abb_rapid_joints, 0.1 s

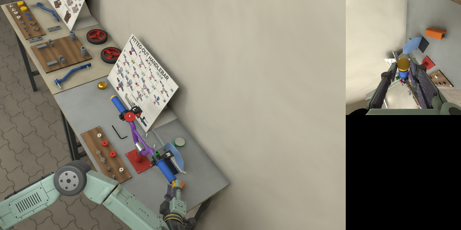R joints 3 120 119 77 114 107 -4, 860 -181 207, 60 72 -35, -50 0 -86, 30. Torso joints 599. Base. Camera 454 -502 1263, 44 45 -78, 82 -56 14
MoveAbsJ [3.0,119.6,118.9,76.8,114.3,106.9,-3.8], vmax, fine, tool0;
g_MoveTo 30.3;
Set_torso [599.3];
Set_base [0.0,0.0,0.0];

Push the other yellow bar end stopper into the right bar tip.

MoveAbsJ [2.2,119.2,117.8,77.4,115.2,107.4,-3.7], vmax, fine, tool0;
g_MoveTo 0.0;
Set_base [0.2,-0.1,0.0];
